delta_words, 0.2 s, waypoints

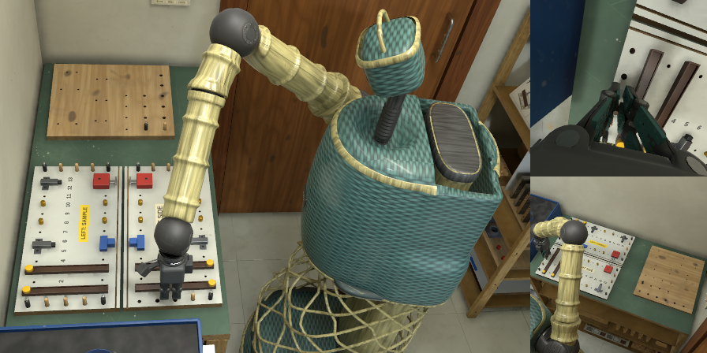R -44 1409 916, 0 100 0, -14 0 99, 8. Base. Camera 1472, 10 72 69, 99 -14 0

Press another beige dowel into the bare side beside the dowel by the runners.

R left 1 down 1 tipaway 0 close 8 B500500500
